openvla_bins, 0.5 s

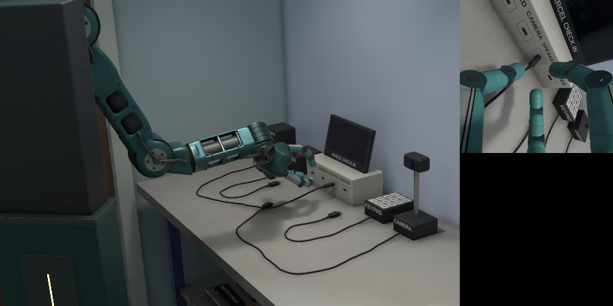R 201 52 2009, 77 30 56, 63 -24 -74, 34, tips 0 -25 153, 23 13 153, -21 12 152. Base. Camera 799, -7 -94 -32

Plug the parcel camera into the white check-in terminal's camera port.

46 158 107 125 74 107 57 128 128 128 128 128 128 128 128 128 128 128 128
